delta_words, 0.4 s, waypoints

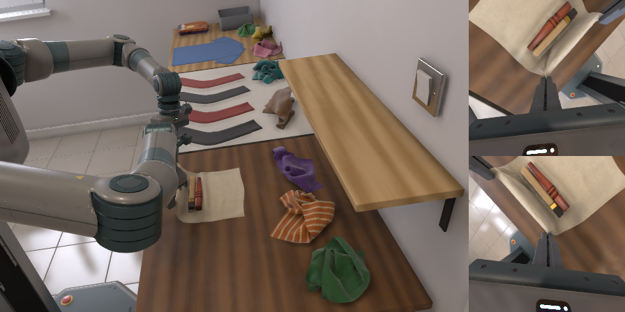R -264 701 821, -14 97 22, 66 26 -70, 2. L -281 701 1022, -10 97 -24, -53 -25 -81, 3. Base. Camera 1528, -6 56 82, 99 11 0

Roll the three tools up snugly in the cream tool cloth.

R right 41 up 2 ccw 5 tipleft 16 close 2 L right 40 up 2 away 8 tipnear 3 cw 4 tipleft 16 close 2 B500500500
